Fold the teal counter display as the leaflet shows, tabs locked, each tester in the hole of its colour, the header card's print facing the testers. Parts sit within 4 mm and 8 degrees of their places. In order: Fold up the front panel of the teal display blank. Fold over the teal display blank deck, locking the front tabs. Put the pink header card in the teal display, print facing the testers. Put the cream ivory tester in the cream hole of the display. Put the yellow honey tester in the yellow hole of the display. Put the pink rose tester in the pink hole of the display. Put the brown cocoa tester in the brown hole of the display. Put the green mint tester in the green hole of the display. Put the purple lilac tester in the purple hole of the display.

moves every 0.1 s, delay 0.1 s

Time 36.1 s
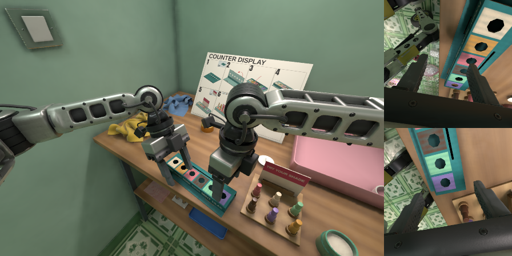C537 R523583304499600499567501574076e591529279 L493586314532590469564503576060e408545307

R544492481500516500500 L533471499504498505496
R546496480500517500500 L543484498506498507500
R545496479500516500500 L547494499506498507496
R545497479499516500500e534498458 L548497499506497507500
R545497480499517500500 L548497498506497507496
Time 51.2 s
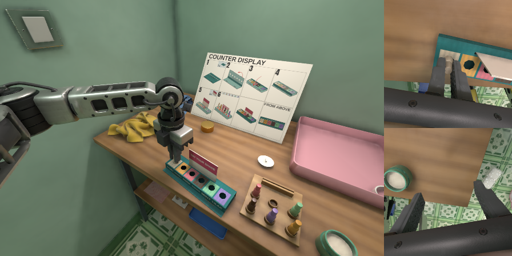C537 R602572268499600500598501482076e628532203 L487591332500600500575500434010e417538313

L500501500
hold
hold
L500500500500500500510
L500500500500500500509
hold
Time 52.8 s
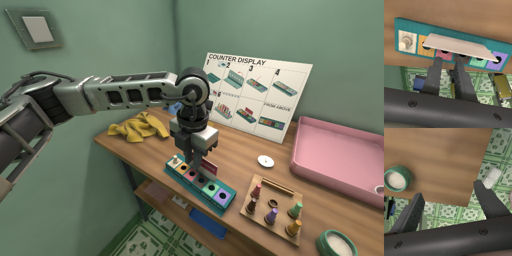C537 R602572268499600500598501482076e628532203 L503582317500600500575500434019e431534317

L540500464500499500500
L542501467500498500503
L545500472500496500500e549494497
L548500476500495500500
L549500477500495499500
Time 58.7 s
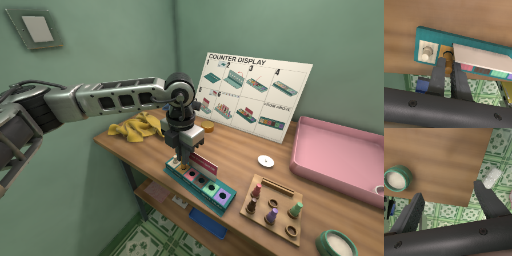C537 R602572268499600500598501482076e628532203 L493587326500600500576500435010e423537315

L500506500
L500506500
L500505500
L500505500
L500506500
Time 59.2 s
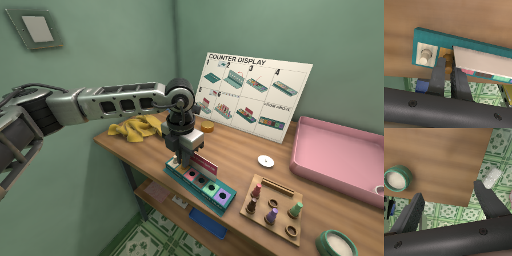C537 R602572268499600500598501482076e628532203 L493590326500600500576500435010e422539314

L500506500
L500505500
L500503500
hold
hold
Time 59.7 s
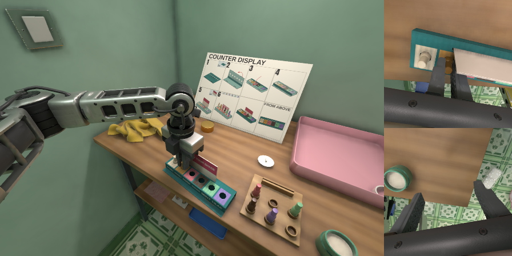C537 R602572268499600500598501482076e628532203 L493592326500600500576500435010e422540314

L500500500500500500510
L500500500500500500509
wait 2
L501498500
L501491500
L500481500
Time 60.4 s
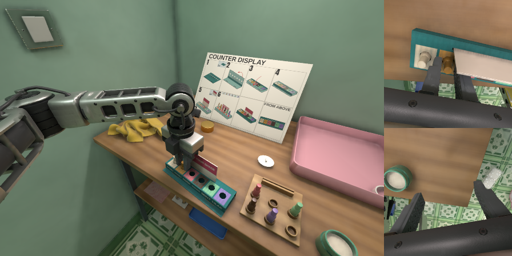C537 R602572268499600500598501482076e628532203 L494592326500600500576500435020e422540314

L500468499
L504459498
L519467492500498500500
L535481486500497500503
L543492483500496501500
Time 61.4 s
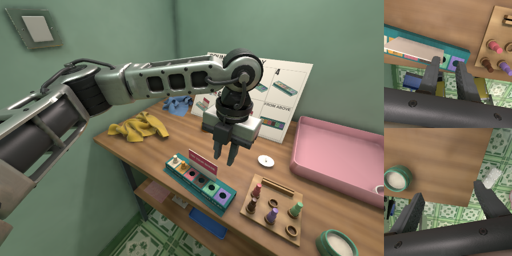C537 R602572268499600500598501482076e628532203 L523573314499600500581501442025e452529319

L541512483500497500500
L534521486500497500500
L520524492
L507520497
L500512500500500499500
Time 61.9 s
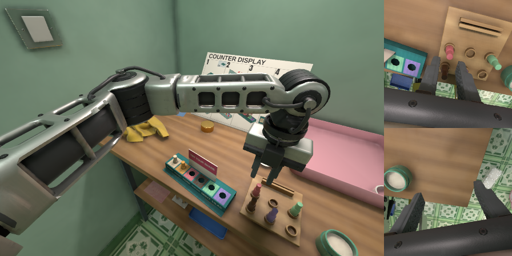C537 R602572268499600500598501482076e628532203 L542581306499600500584501446025e471532315

hold
hold
L500500500
L500501500
L500505500
L500510499500500500497
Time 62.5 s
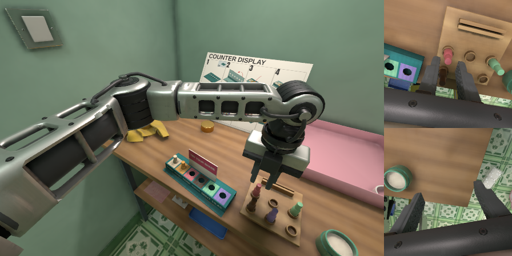C537 R602571268499600500598501482076e628532203 L543584306500600500584500446025e471534315

L500513499
L500513500500500500496
L500509500
L500504500
hold
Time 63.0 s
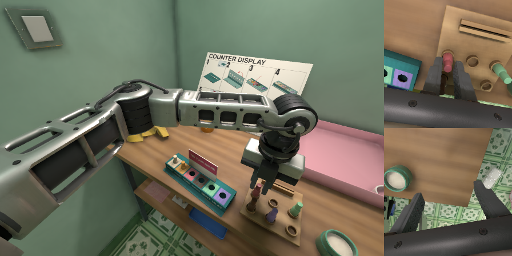C537 R602571268499600500598501482076e628532203 L543590306500600500584500446018e471537315

L500500500500500500482
hold
hold
hold
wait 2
L500491500
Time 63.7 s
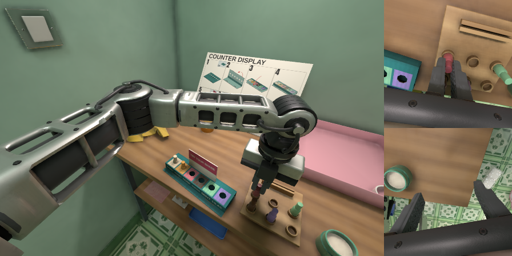C537 R602571268499600500598501482076e628532203 L543590306500600500584500446010e471537315

L500480500
L500466500
L498457501
L487457505500501500500
L474463510500502500500
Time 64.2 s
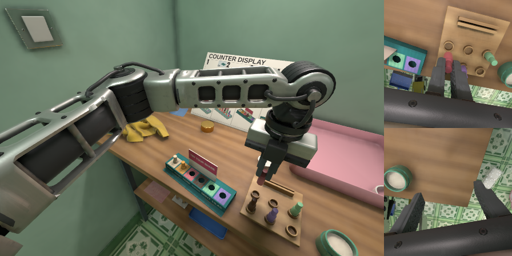C537 R602572268499600500598501482076e628532203 L542574306500600500584500446010e471530315

L462478513500504500500
L454493515500505501500e454490507
L452499517500505501500e450490504
L452500517499504500500
L452503517499504500500
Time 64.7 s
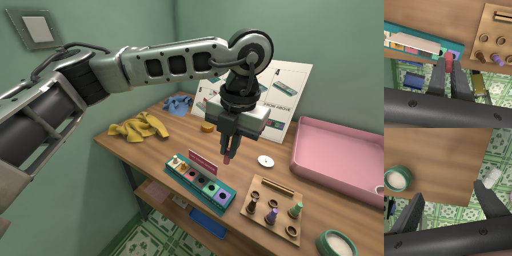C537 R602572268499600500598501482076e628532203 L519566314500600500580500439010e450523318

L455506516500505501500
L467514511
L480523506500502501500
L491529504500501500500
L497531502
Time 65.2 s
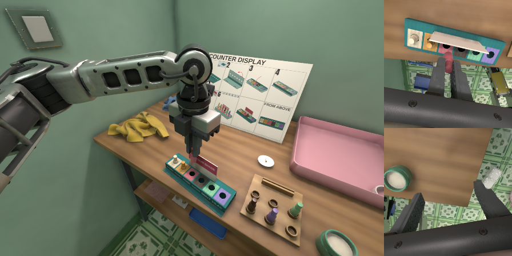C537 R602572268499600500598501482076e628532203 L500574320500600500576500435010e430528317

L500527500
L501520499
L500511500
L500504500
hold
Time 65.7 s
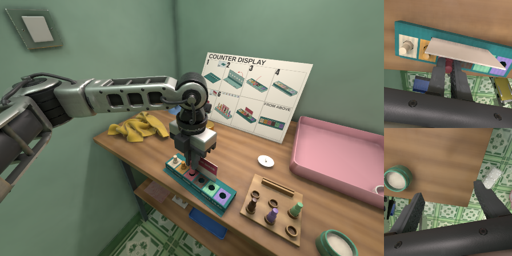C537 R602572268499600500598501482076e628532203 L500585321500600500576500435010e428534316

hold
hold
hold
L500499500
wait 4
L500502501
L500504501
L500505500
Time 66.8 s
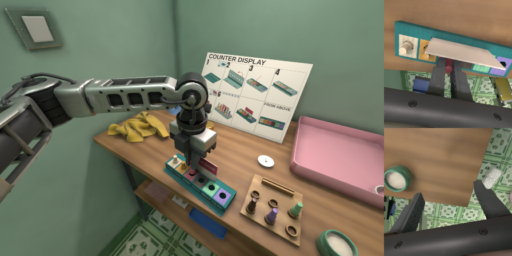C537 R602572268499600500598501482076e628532203 L500585321500600500576500435010e428535316

L500506499
L500506499
L500506500
L500506500
L500505500
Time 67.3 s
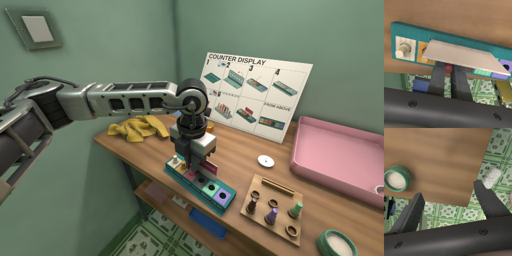C537 R602572268499600500598501482076e628532203 L500588321500600500576500435010e428536316

L500505500
L500505500
L500506500
L500504500
L500502500
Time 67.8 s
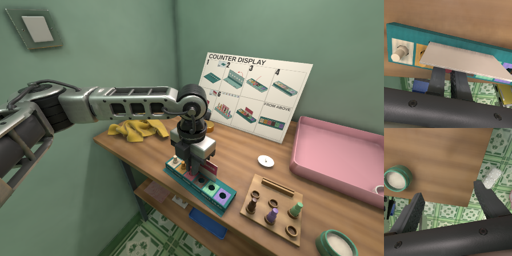C537 R602572268499600500598501482076e628532203 L500591321500600500576500435010e428538316

hold
hold
hold
L500500500500500500510
L500500500500500500509
hold
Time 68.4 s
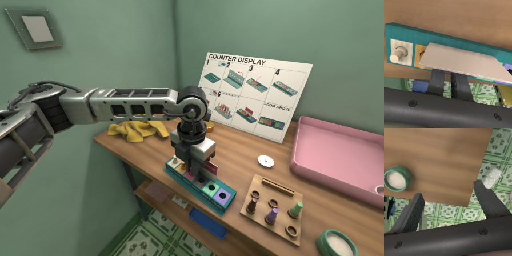C537 R602572268499600500598501482076e628532203 L500592321500600500576500435021e428538316

hold
L500495500
L500486500
L505480495
L515477485
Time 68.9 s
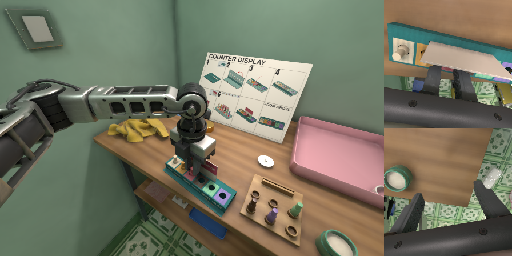C537 R602572268499600500598501482076e628532203 L500589321500600500576500435019e428537316

L525481474
L532491467e536490505
Re500500499 L536499466500499500503e541494504
L539500469500497500500
L542500474500494500505
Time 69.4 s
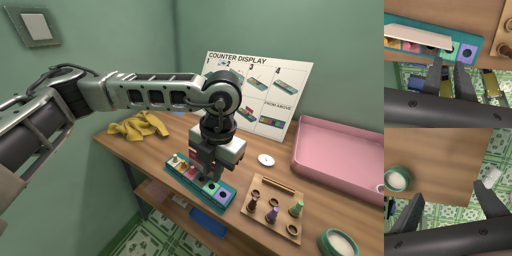C537 R602571268499600500598501482076e628532203 L514581307500600500576500435021e443531319

L545502481500491500500
L539503487500491499500
L526506491500495499500
L514507496500498500500
hold
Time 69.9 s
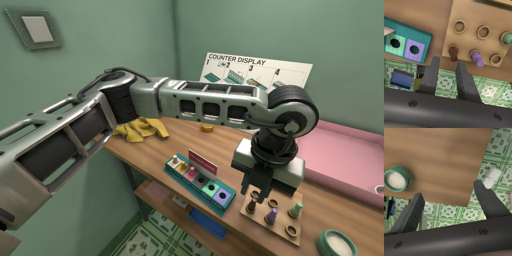C537 R602572268499600500598501482076e628532203 L535583297500600500584501445026e466532317

L501500500
L500499500500500499500
hold
L500503500
L500508501
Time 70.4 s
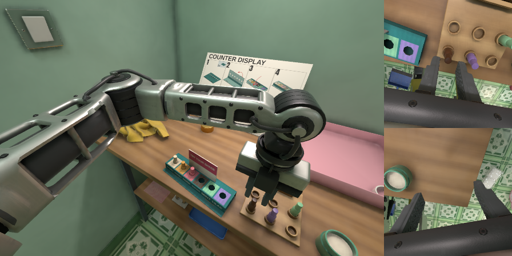C537 R602572268499600500598501482076e628532203 L537584296500600500584500446026e467532316

L500512501500500500496
L500514501
L500512500500500500496
L500507500
hold
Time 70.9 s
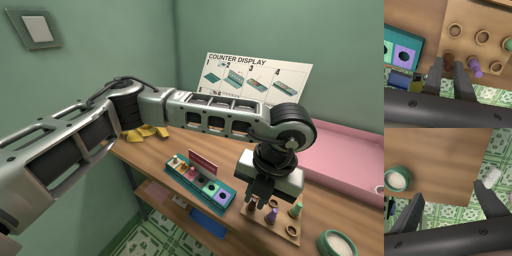C537 R602572268499600500598501482076e628532203 L537590297500600500584500446018e467535316

hold
L500500500500500500482
hold
hold
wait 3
L500492500
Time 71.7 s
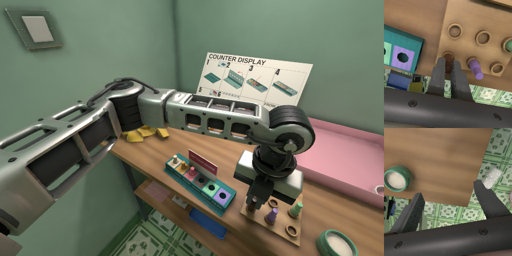C537 R602572268499600500598501482076e628532203 L537591297500600500584500446010e467536316

L499483500
L496471501
L490465503
L477471507499505500500
L464482512499509500500
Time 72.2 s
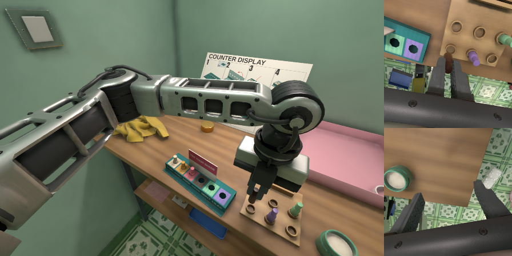C537 R602572268499600500598501482076e628532203 L534579297500600501584500446010e465530317

L459492518500509501500
L460499521500507501500
L464503526500504501500
L469506529
L478514524
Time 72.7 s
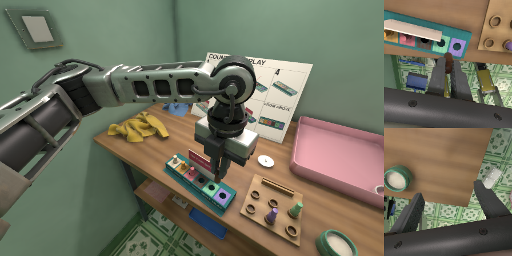C537 R602572268499600500598501482076e628532203 L514575308500600500576500435010e443529319

L487521515500500500500
L494521507
L498517502
L500510500
hold
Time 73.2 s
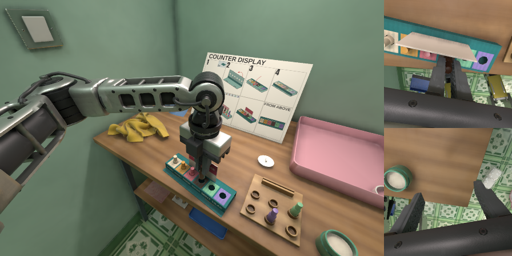C537 R602572268499600500598501482076e628532203 L507584315500600500576500435010e435535318

hold
L500500500
hold
L500502500
L500504500
L500505500
L500505500
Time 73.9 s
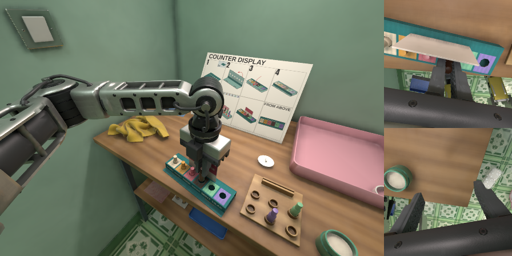C537 R602572268499600500598501482076e628532203 L507586315500600500576500435010e435536318

L500505500
L500505500
L500505500
L500506500
L500506500
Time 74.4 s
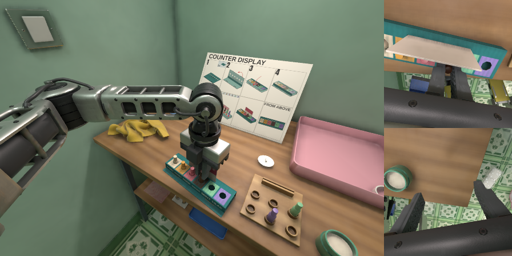C537 R602572268499600500598501482076e628532203 L507589315500600500576500435010e435537318

L500506500
L500506500
L500505500
hold
hold
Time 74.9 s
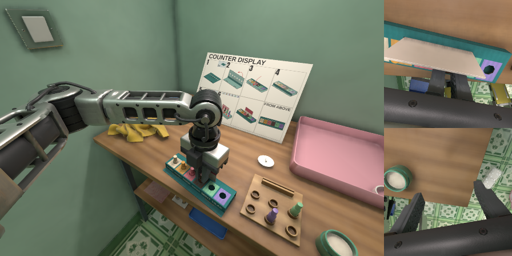C537 R602572268499600500598501482076e628532203 L507592315500600500576500435010e435539318

L500500500
hold
L500500500500500500510
L500500500500500500509
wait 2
L500498500
L500490500
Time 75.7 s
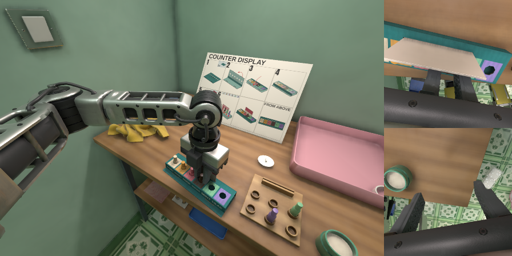C537 R602572268499600500598501482076e628532203 L507592315500600500576500435019e435539318

L502481498
L511477487
L522479475
L533487470
L541496471500498500503e546494501
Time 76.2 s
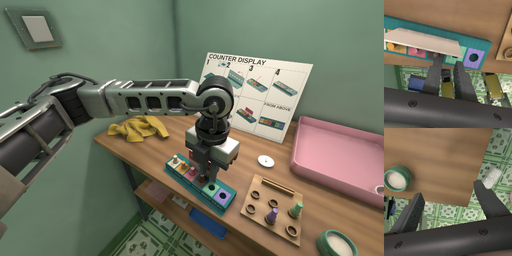C537 R602572268499600500598501482076e628532203 L512583309500600500576500435019e441534319

Re500497499 L547500478500496500500e551494497
L551501485500496500503
L553501489500496500500
L554500490500495499500
L553500491500495499500
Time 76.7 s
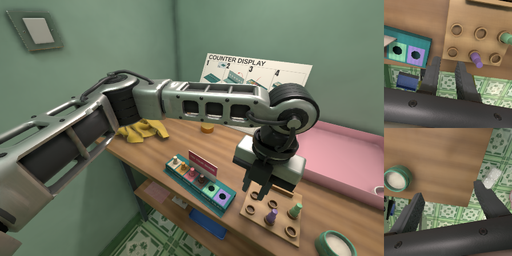C537 R602573268499600500598501482076e628532202 L538583298499600500580501440024e469533316

L550501491500495499500
L538505494500496499500
L523507497501498499503
L510505499
L503502500
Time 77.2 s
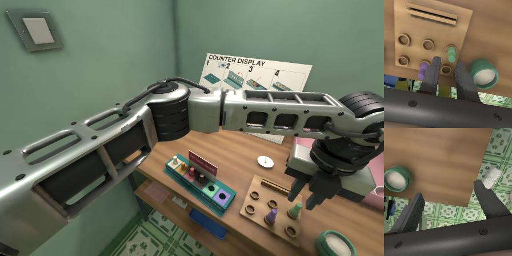C537 R602573268499600500598501482076e628532202 L561584294499600500584501446027e490533306

hold
hold
hold
hold
L500505500
L501511500500500500495
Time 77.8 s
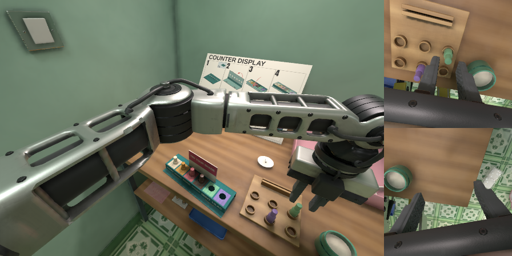C537 R602573268499600500598501482076e628532202 L562585294500600500584500446027e490533305

L500514500
L500513500500500500496
L500509500
L500504500
hold
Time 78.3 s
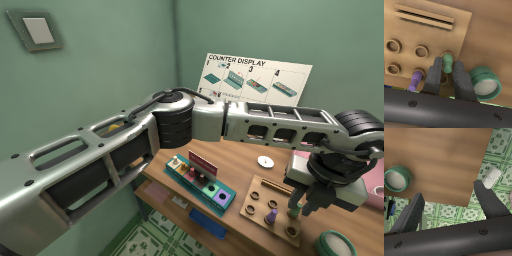C537 R602573268499600500598501482076e628532202 L562591294500600500584500446019e491536305

L500501500500500500482
hold
hold
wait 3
L500492500
L499481500
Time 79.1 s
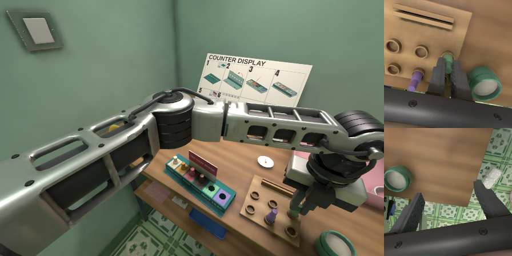C537 R602573268499600500598501482076e628532202 L562591294500600500584500446010e491536305

L493469501
L485463503500501500500
L471471506500503500500
L458485509500504501500
L451494510499505501500
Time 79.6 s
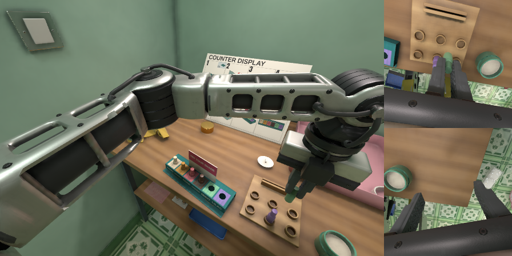C537 R602573268499600500598501482076e628532202 L552576296501600501583500444010e484529309

L450499509499505500500
L449501509499504501500
L450501511500504501500
L453501516500504501500
L458503520500503501500
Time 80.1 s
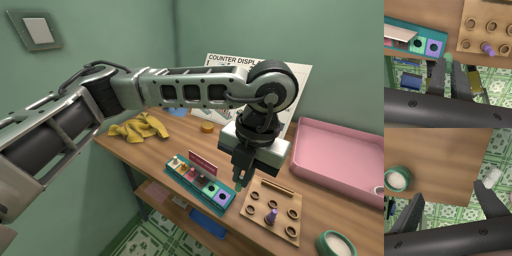C537 R602573268499600500598501482076e628532202 L525575302501600501577500437010e458530318

L471512519
L485522515
L495524509
L499521504500500500500
L500512501
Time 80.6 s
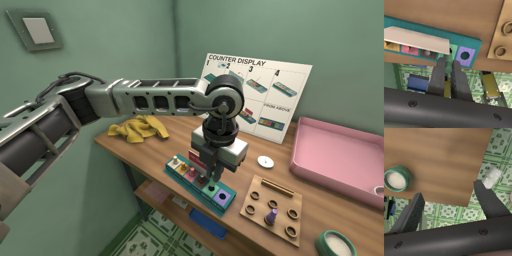C537 R602573268499600500598501482076e628532202 L514584309500600500576500435010e443535319

hold
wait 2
L500500500
L500502499
L500504499
L500505500
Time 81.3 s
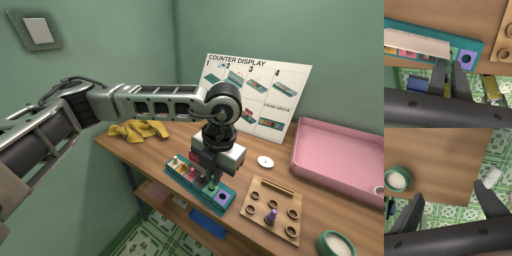C537 R602573268499600500598501482076e628532202 L514586309500600500576500435010e442536319

L500505500
L500506500
L500506500
L500505500
L500505500
